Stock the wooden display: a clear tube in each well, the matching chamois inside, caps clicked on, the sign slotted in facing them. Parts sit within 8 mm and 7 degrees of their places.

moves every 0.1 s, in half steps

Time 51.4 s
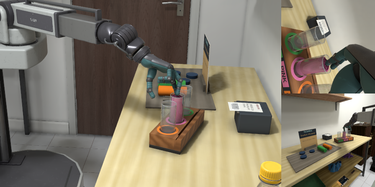C522 R524632568514588455599491511067t515506622i524588623m506589623r491531578l482532570e471588601

hold
hold
R500478500
R500456506503502501500
R499442534509508501500
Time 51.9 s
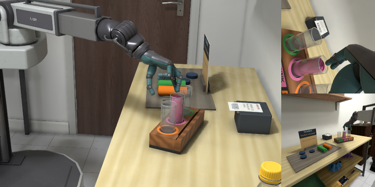C522 R524627568513588455599491511067t515506622i524588623m506589623r491531578l482532570e471584601

R501440563517518500500
R499458583530534500500
R498480592540548501500
R499494594542556498500
R499502594539558495500
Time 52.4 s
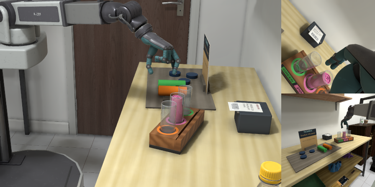C522 R523619590502598479597492475067t515506622i524588623m506589623r491531578l482532570e474574619

R497508594533560492500
R496512592530562489500
R496516592527564486500
R497520594526564483500
R497524594522564478500
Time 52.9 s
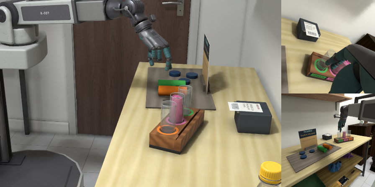C522 R521622616509600503566496425067t515506622i524588623m506589623r491531578l482532570e473576644

R496530592518562473500
R496536592516560467500
R498540590515558463500
R498546585514556461500
R501552580511550460500
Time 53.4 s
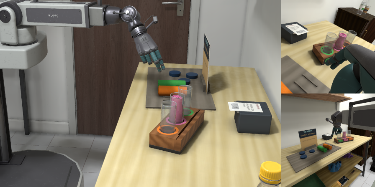C522 R521631640541591503516496401067t515506622i524588623m506589623r491531578l482532570e468589672

R504562566509538465500
R509564550507526472500
R510556528505516483500
R508540512
R504522501502502499500
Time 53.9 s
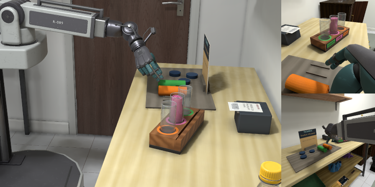C522 R523645652560580496494499400067t515506622i524588623m506589623r491531578l482532570e468604685

hold
hold
hold
R508516499t500505500i500499500m500496500
R514534497t500506500i500497500m500495500
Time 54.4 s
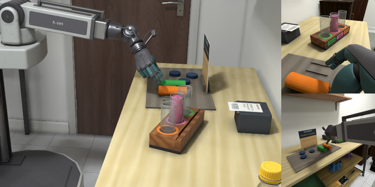C522 R524649652560580496494500400064t515509622i524588623m506587623r491531578l482532570e468606685

R518546498i500497500m500495500
R516546498i500496500m500495500
R515542499i500495500m500495500
R513534500t500501500m500495500
R508520499t500502500i500496500m500495500
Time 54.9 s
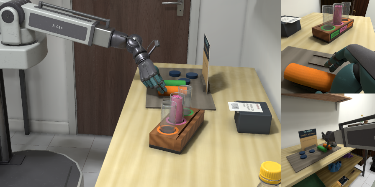C522 R528659651560580496494500400052t515513622i524581623m506579623r491531578l482532570e472615684

Rt500503500i500496500m500495500
Rt500503500i500496500m500495500
Rt500503500i500495500m500495500
Rt500503500i500495500m500495500
Rt500503500i500495500m500495500
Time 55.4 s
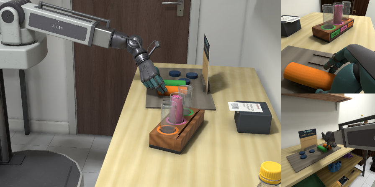C522 R528659651560580496494500400041t515517622i524574623m506572623r491531578l482532570e473615684

Rt500503500i500494500m500495500
Rt499504500i500494500m500495500
Rt499505500i500494500m500494500
Rt500506500i500494500m500494500
Rt500507499i500494499m500493499
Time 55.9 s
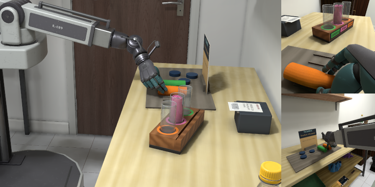C522 R528659651560580496494500400030t515521623i524566623m507567624r491531578l482532570e473615684

Rt500507499i500493499m500492499
Rt500508499i500494499m500492499
Rm500493499
Rt500502500m499498499
Rt500502499
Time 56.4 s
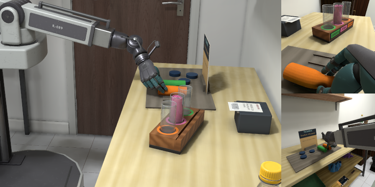C522 R528659651560580496494500400025t515523623i524562623m506563624r491531578l482532570e473615684

Ri500497499
hold
hold
Ri499499500
hold
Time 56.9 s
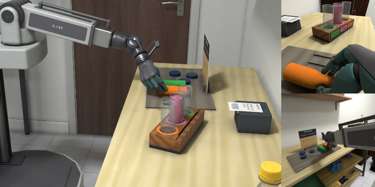C522 R528659651560580496494500400025t515523622i524561622m506563624r491531578l482532570e473615684

Rt500506499i499502501m500497499
R502496499t501511498i499500500m500494498r500499497l500500499
R502476499t501511498i500498500r500499496l501499496
R501452497499498503500t501510498m500493498r500499496
R501420491496492508500t500509498i500497499r500499496l501499496
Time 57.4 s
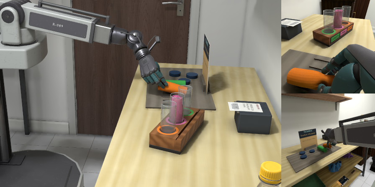C522 R528652651558581496495499400020t516527622i524562623m506562623r491530575l483531566e473611684

R503396484491484516500t500509498i499497499m500493498r500499496l501499496
R503382471483472525500r500499496
R504378458478462533500i500498500r500499496l501500497
R505382443473456537500r500499496l501500497
R505390430469452538500r500499496
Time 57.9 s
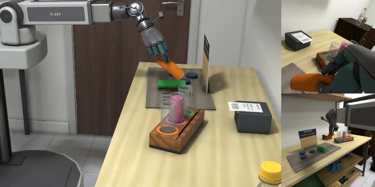C522 R528621641535593495528484405017t516528622i523560622m506561624r492529570l484531560e474585675

R505400418469452538500t500509498i500498500m500493498r500500496
R506410409466454537500
R505422401466454535500t500510497i500497499m499492497
R503432393464452536500m499492497r500500497
R503444387461454535500
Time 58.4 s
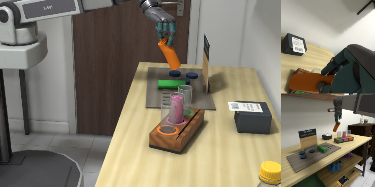C522 R528600614508596475572476434015t516529622i524559622m506560624r492528567l483530559e478564654

R503456382461456533500
R502468380459456534500r500501498
R499478377457456534500
R499492377454458533500
R499504377454460533500r500500497
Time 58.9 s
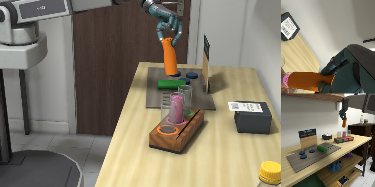C522 R528593580498581441596485476015t516529622i524558622m506560624r492529567l483530559e480559629

R500520379454464531500
R501534387457468528500
R500548411469478519500
R501556436481488513500
R501552466491494505500
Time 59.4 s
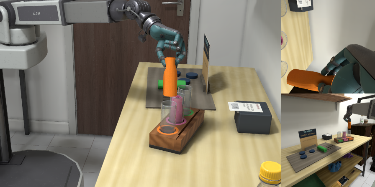C522 R527603555498561421600501499015t516529622i524558622m506560624r492529566l483530559e481571609

R500540487496498501500
R500520500
hold
R503500501
hold
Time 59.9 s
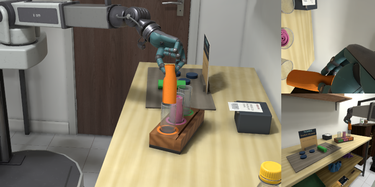C522 R527607554499560420600501499015t516529622i524558622m506560624r492529566l483530559e481576608

hold
hold
R501498502504500501500
R501498502513500500500
R500498500521500499500
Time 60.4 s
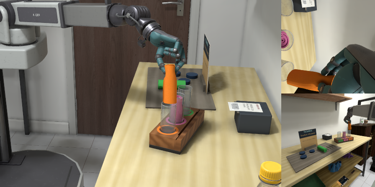C522 R527607555499565424600501499015t516529622i524558622m506560624r492529566l483530559e481574607

R500498500525500498500
R498498501525500498500
R498500501520500497500
R500502500515500499500
R502506499510500499500
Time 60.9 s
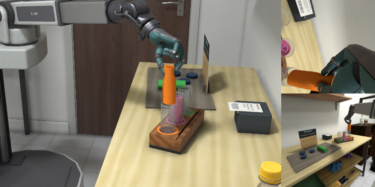C522 R527608555500578437600499499015t516529622i524558622m506560624r492529566l483530559e480570600

R503508497
R504510494
R504512494
R505512496
R502518499t500509498
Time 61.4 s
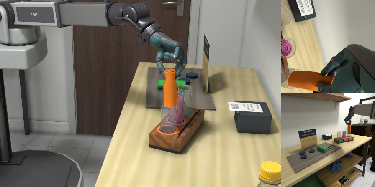C522 R528611554501578438600499499015t516529622i524558622m506560624r492529566l483530559e481572598

R501522502
R501516504
R501508502
hold
hold
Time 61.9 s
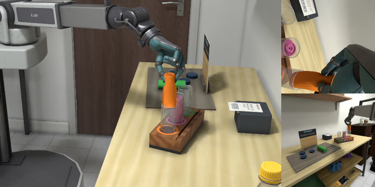C522 R527614554501578438600499499015t516529622i524558622m506560624r492529566l483530559e480574599

hold
hold
R503530501i499499500m500494498r499500499l500501501
R503560501t500500499i500507501m500503499r499501502l500501504
R503568501t499486500i500521502m500518500r499501506
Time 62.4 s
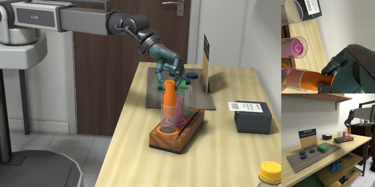C522 R527622554500578438600499499020t516528622i524562623m507563624r492529568l483531560e480580599

R501560502t499477500i500525501m500524499l499501507
R501536502t499478500i500523500m500521499r500500506
R500512500t500488499m500513499r500500505
R500498500r500501503l500501503
R498492501r500502503l500501505
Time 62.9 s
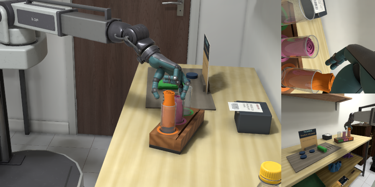C522 R527628554501578438600499499067t515506622i524589623m507588623r492530576l482532567e480587599

R498480501
R500470500l500500502
R501462502501500502500l500500501
R501462502
R501474502
